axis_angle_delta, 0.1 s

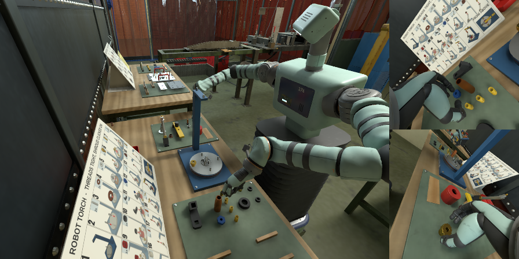R 430 -399 38, -1 0 -100, 63 78 0, 37, tips 13 14 105, 20 64 105, 5 64 105. L 514 226 86, 0 0 -100, -98 -19 0, 12, tips 14 -22 90, 14 -56 91, 5 -37 62. Base. Camera 781 569 624, -28 -79 -55, -95 32 1

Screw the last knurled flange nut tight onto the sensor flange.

right position: 0.0 0.0 -1.3; rotation: -0.77 -0.54 -0.35 0.2; thumb: 0.0 0.0 0.0; index: 0.1 0.0 0.0
left position: 0.0 0.0 0.0; rotation: -0.98 -0.18 0.03 0.1; gripper: 1.2; thumb: 0.0 0.0 0.0; index: 0.0 0.0 0.0; middle: 0.0 0.1 0.0
